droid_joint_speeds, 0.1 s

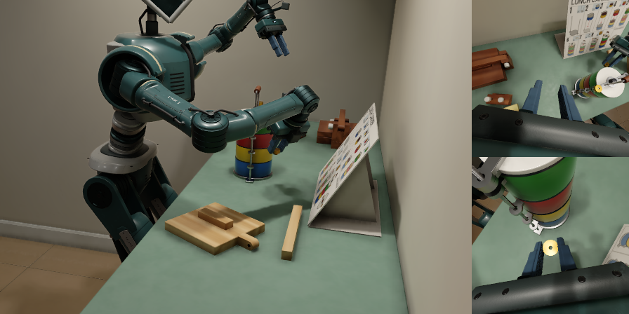R joints 72 31 -68 86 -73 95 -78, 441 -74 126, -38 42 -83, 74 67 0, 25. L joints 117 79 -75 121 -74 87 18, 399 285 362, 52 -30 -80, -50 -87 0, 30. Torso joints 390. Base. Camera 602 -1523 590, -18 93 -32, 98 20 4

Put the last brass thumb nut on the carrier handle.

[0.35, 0.05, 0.11, 0.13, 0.37, 0.43, -0.04, 1.00, 0.00, 0.00, 0.00, 0.01, 0.00, -0.01, 0.00, 0.73, 0.003, 0.000, 0.000, 0.00]
